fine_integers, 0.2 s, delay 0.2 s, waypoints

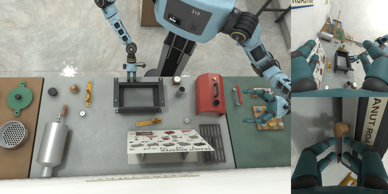R 309 -157 868, 61 35 -71, 62 35 70, 15, tips 19 -15 131, 19 16 131, -19 15 131, -19 -16 131. L 368 384 1345, 43 -89 -13, -83 -45 33, 96, tips 19 55 131, 19 -56 131, -19 -56 131, -19 56 131. Base. Camera 775 92 2026, -34 -10 -93, -46 88 8
30857,-15695,86791,13050,22451,9248,1486,1852,-1521,13117,1857,1585,13132,-1857,1489,13103,-1857,-1564,13075,36750,38352,134469,17256,-7132,12156,9561,1858,5542,13138,1857,-5639,13150,-1857,-5639,13150,-1857,5640,13149,0,0,0

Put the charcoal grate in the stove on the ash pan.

28722,-20472,89478,15771,21459,8044,1437,1851,-1580,13122,1857,1480,13130,-1857,1617,13122,-1857,-1561,13071,37965,39547,126262,23652,-6318,9797,6562,1858,3826,13114,1857,-3989,13123,-1857,-3989,13123,-1857,3991,13122,5,-6,-3
